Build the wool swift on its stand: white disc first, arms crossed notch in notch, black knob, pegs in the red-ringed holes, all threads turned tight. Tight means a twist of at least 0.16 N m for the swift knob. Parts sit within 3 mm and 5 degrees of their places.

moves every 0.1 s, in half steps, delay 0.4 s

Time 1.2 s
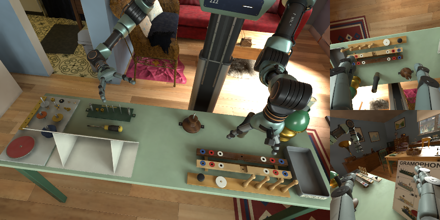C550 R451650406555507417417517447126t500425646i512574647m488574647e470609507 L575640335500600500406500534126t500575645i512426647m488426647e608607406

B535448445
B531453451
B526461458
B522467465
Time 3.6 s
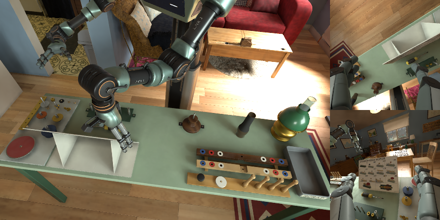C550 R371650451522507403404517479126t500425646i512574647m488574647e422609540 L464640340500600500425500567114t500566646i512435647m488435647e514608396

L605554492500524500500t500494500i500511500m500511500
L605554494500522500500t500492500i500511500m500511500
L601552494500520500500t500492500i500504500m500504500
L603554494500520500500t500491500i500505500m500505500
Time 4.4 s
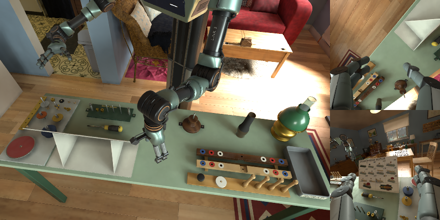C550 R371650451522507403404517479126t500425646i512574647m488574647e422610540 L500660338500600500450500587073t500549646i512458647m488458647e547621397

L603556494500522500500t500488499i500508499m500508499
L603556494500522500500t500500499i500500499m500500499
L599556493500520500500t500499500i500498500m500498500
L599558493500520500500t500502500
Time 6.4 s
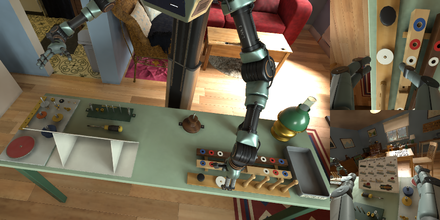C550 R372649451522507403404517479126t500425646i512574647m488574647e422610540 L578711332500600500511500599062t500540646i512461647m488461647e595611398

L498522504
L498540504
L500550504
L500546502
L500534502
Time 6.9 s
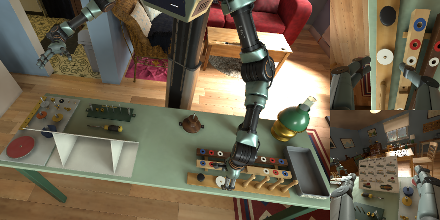C550 R372649451522507403404517479126t500425646i512574647m488574647e422610540 L578712332500600500511500599062t500540646i512461647m488461647e594611398

L500520500
L502508502
hold
hold
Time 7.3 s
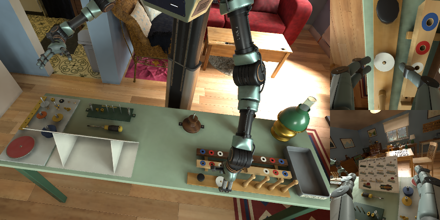C550 R372649451522507403404517479126t500425646i512574647m488574647e422610540 L578721333500600500511500599062t500540646i512461647m488461647e586614396

hold
Lt500494500i500506500m500506500
Lt500488500i500512500m500512500
Lt500488500i500512500m500512500
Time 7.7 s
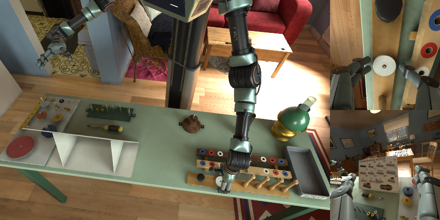C550 R372649451522507403404517479126t500425646i512574647m488574647e422610540 L578724333500600500511500599062t500540646i512461647m488461647e583615394

R502498502 Lt500498499i500502499m500502499
Lt500498499i500501499m500501499
Lt500497499
L500496502t500492498i500506499m500506499
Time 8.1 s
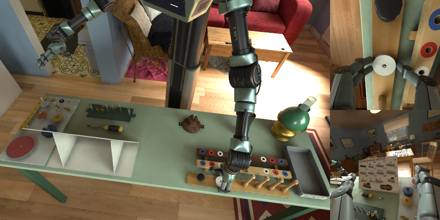C550 R372649451522507403404517479126t500425646i512574647m488574647e422610540 L578724333500600500511500599048t500533646i512468647m488467647e583615394

L500486500t500491498i500507499m500507499
L502470502500504500500i500507499m500508499
L500452508500512500500
L497438518500520500500t500492499
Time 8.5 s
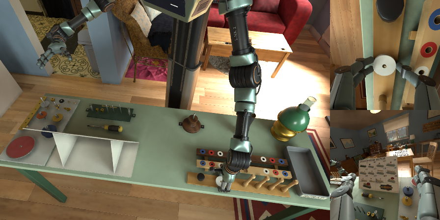C550 R372649451522507403404517479126t500425646i512574647m488574647e422610540 L578724333500600500511500599047t500532645i512468646m488468646e583615394

L490432536500530500500
L485434553500536502500
L480440569500538502500
L476444575500540500500
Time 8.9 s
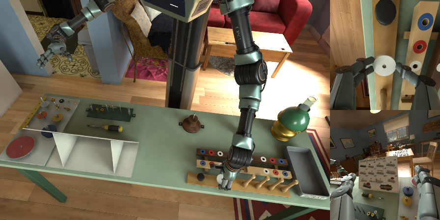C550 R372649451522507403404517479126t500425646i512574647m488574647e422610540 L577717334500600500516500599045t500532645i512469646m488469646e589614397

L474450579500540500500
L474452581502540502500
L473456585502540502500
L473460587502538500500
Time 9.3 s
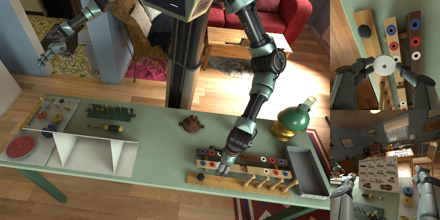C550 R372649451522507403404517479126t500425646i512574647m488574647e422610540 L574704345500600500540500592045t500532645i512469646m488469646e605607405

L475464587500538500500
L475466587500540500500
L473470587502540500500
L473474587502538500500
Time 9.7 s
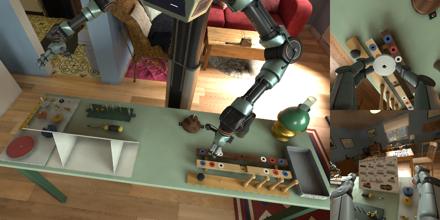C550 R372649451522507403404517479126t500425646i512574647m488574647e422610540 L568695362500600500565500576045t500532645i512469646m488469646e617598410

L473476587502538502500
L475480585500538502500
L475484585500540500500
L475488583500540500500
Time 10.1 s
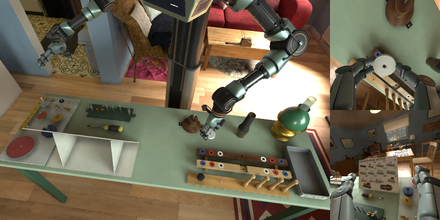C550 R372649451522507403404517479126t500425646i512574647m488574647e422610540 L563688379500600500583500555045t500532645i512469646m488469646e622593416

L476494579500538500500
L478500575500538500500
L478510569500540500500
L481520559500538500500
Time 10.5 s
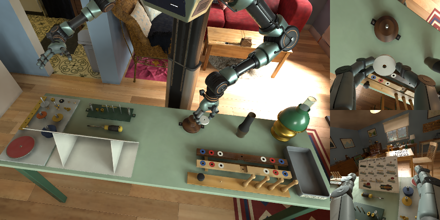C550 R372649451522507403404517479126t500425646i512574647m488574647e422610540 L557685397500600500595500530045t500532645i512469646m488469646e622595431

L488532539502532500500
L495538524502524500500
L500538508500514500500
L502530500
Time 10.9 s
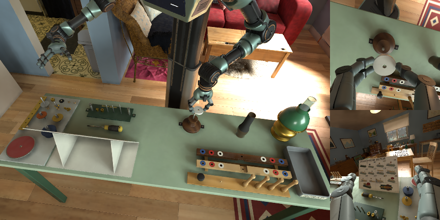C550 R372649451522507403404517479126t500425646i512574647m488574647e422610540 L552686412500600499600500503045t500532645i512469646m488469646e612601457

L502520498
L502510500
hold
L502500500
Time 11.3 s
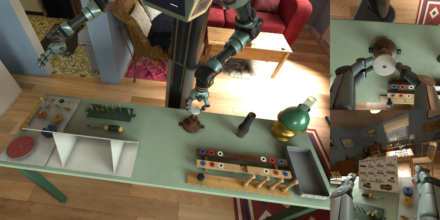C550 R372649451522507403404517479126t500425646i512574647m488574647e422610540 L551693416500600500599500488045t500532645i512469646m488469646e603604468

hold
hold
hold
L500500500
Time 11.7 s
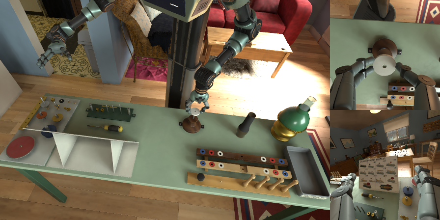C550 R372649451522507403404517479126t500425646i512574647m488574647e422610540 L551695416500600500599500489045t500532645i512469646m488469646e602605468

L500502500498500498500
L500506500
L500510500
L500510500
L502510500
L502508498
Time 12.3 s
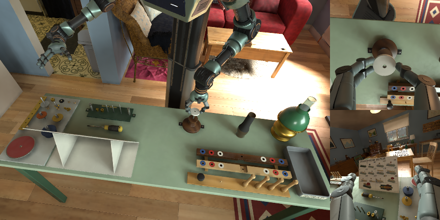C550 R372649451522507403404517479126t500425646i512574647m488574647e422610540 L551695416501600499599499489045t500532645i512469646m488469646e602605468

L502506498
L502506500
L502510500
L502512500
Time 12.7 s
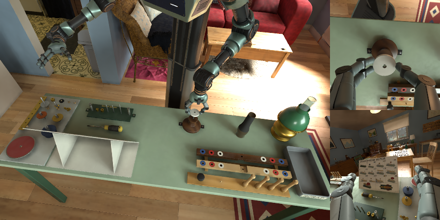C550 R372649451522507403404517479126t500425646i512574647m488574647e422610540 L551698416501600499599499489045t500532645i512469646m488469646e600606469

L502512500
L502510500
L502510500
L500512498
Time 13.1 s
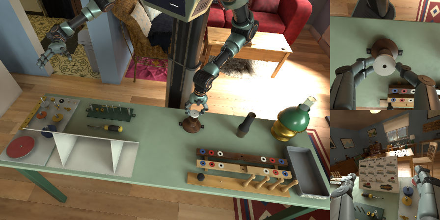C550 R372649451522507403404517479126t500425646i512574647m488574647e422610540 L551699416501600499599499489045t500532645i512469646m488469646e600606469

L500512498
L502512500
L502512500
L502510500
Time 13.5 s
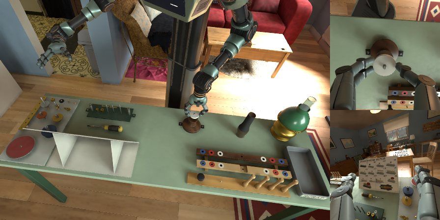C550 R372649451522507403404517479126t500425646i512574647m488574647e422610540 L551702416501600499599499489045t500532645i512469646m488469646e599607468

L500510500
L502512500
L502512500
L502510498
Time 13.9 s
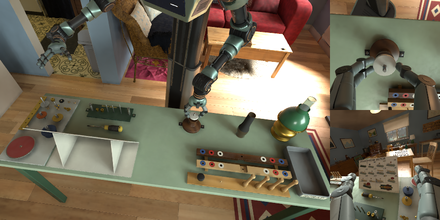C550 R372649451522507403404517479126t500425646i512574647m488574647e422610540 L551704416501600499599499489045t500532645i512469646m488469646e598608468

L500510500
L500510500
L502508500
hold
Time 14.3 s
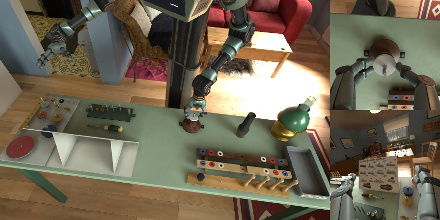C550 R372649451522507403404517479126t500425646i512574647m488574647e422610540 L551707416501600499599499489045t500532645i512469646m488469646e597609468

L502502500
hold
hold
Lt500492498i500504499m500505499
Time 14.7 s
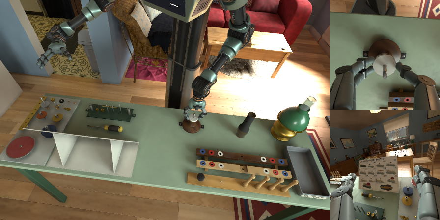C550 R372649451522507403404517479126t500425646i512574647m488574647e422610540 L551709416501600499599499489045t500532645i512470646m488469646e596610467

Lt500497500i500502500m500502500
Lt500501500i500499500m500499500
Lt500502500i500498500m500498500
Lt500503500i500497500m500497500
Lt500504500i500496500m500496500
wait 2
Li500498500
L502490500
L502476498500502500500
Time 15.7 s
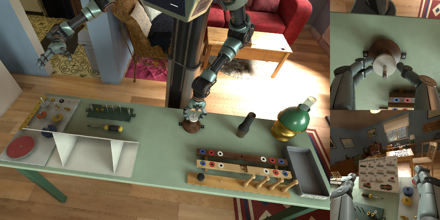C550 R372649451522507403404517479126t500425646i512574647m488574647e422610540 L551709416501600499599499489052t500535646i512466646m488466646e596610467

L504454494502508500500
L509434490504514498500
L521422477506522498500
L534420464506530498500
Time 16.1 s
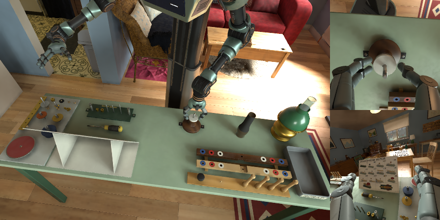C550 R372649451522507403404517479126t500425646i512574647m488574647e422610540 L551708416501600499599499489056t500537646i512464646m488464646e596609467

L545432450508536498500
L553452445510536499500
L558468437510538497500
L560480437508536494500
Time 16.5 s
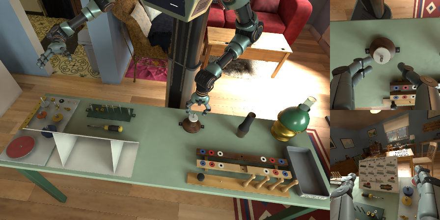C550 R371649451522507403404517479126t500425646i512574647m488574647e422610540 L553694413502600502597499477056t500537646i512464646m488464646e604606464

L560490435508536494500
L562496433508538494500
L564502431506538494500
L562508433506536494500
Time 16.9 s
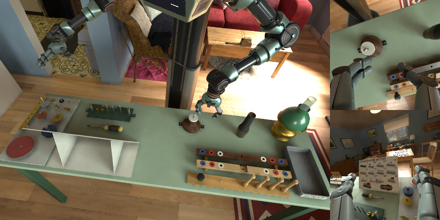C550 R372649451522507403404517479126t500425646i512574647m488574647e422610540 L564685402505600507588499452056t500537646i512464646m488464646e623593434

L564512431506536494500
L564516431506536494500
L564520431504538492500
L562524435502536492500
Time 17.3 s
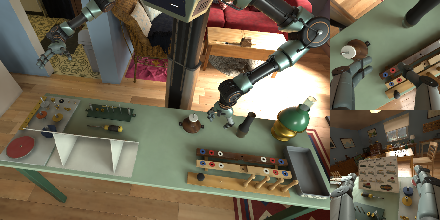C550 R372649451522507403404517479126t500425646i512574647m488574647e422610540 L577685388511599510572499431056t500537646i512464646m488464646e627577407

L564528435502538492500
L564532435502538492500
L562534437503538490500
L560536437503538490500
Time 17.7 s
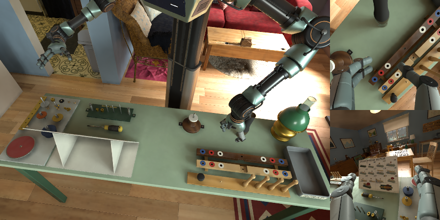C550 R372649451522507403404517479126t500425646i512574647m488574647e422610540 L590688374518598511552500415056t500537646i512464646m488464646e625574399

L557538441503538490500
L553540445501538490500
L549544451499538490500
L542542456499536490500
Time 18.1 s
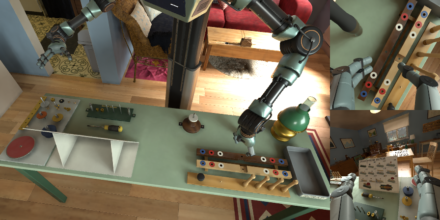C550 R372649451522507403404517479126t500425646i512574647m488574647e422610540 L603695360527596508528500404056t500537646i512464646m488464646e623584404

L530538470498530492500
L517528483498524494500
L508520494498514496500
L502514498
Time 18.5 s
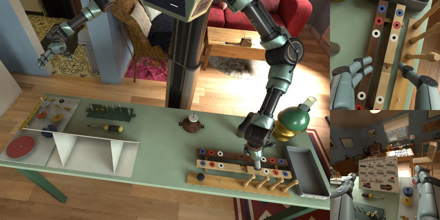C550 R372649451522507403404517479126t500425646i512574647m488574647e422610540 L613704349534594501503500400056t500537646i512464646m488464646e616597406

hold
L500502502
hold
hold
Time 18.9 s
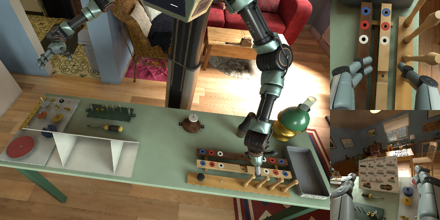C550 R372649451522507403404517479126t500425646i512574647m488574647e422610540 L617710345537593496488501401056t500537646i512464646m488464646e610603406

Lt500496500i500503500m500503500
L502504502t500495500i500505500m500505500
L504512502t500495500
L502522502t500496500i500505500m500504500
L502530502t500496499i500502500
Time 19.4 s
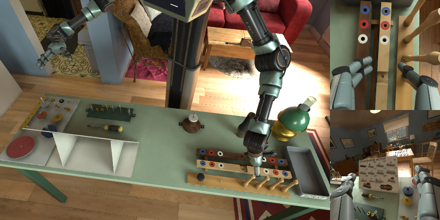C550 R372649451522507403404517479126t500425646i512574647m488574647e422610540 L617711345537593496488500401056t500537646i512464646m488464646e609605407

L502536504t500498500i500502500m500502500
L502536502t500497500m500502500
L500528502t500501500m500501500
L500520500t500501500
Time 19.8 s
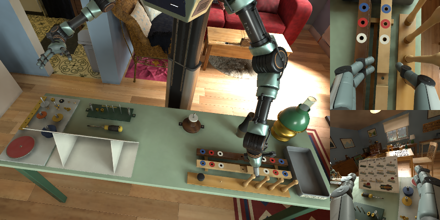C550 R372649451522507403404517479126t500425646i512574647m488574647e422610540 L617714346537593496489500401046t500532646i512469646m488469647e607606407

L502510502
L502502502
hold
Lm500499500
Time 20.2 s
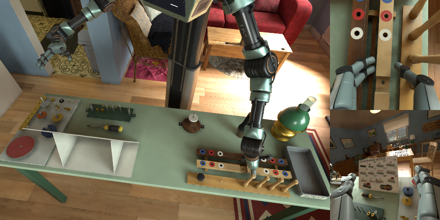C550 R372649451522507403404517479126t500425646i512574647m488574647e422610540 L617721346537593496489500401042t500530645i512470646m488471647e600611406

Lt500497500i500503500m500503500
Lt500489500i500511500m500511500
Lt500492500i500508500m500507500
Lt500495498i500504499m500504499
Lt500488495i500508497m500509496
Lt500478490i500516494m500517493
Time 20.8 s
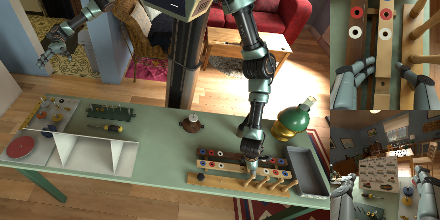C550 R372649451522507403404517479126t500425646i512574647m488574647e422610540 L617722346537593496489500401042t500530645i512471646m488472646e599612405

Lt500476489i500517494m500519493
Lt500474489i500520493m500521493
Lt500475489
hold
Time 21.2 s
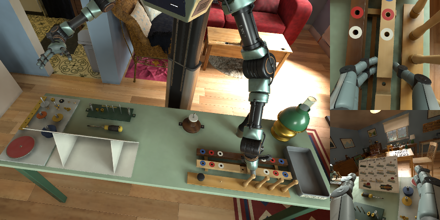C550 R372649451522507403404517479126t500425646i512574647m488574647e422610540 L617722346537593496489500401028t500523645i512477646m488477646e599612405

hold
hold
hold
L500492502
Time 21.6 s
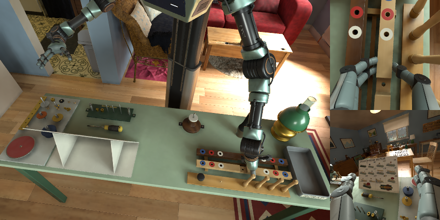C550 R372649451522507403404517479126t500425646i512574647m488574647e422610540 L617722346537593496489500401026t500521644i512478646m488478646e598612405

L500486502
L502470500
L502454502
L495436510
L485422521
L472414537500500502500
L461416550
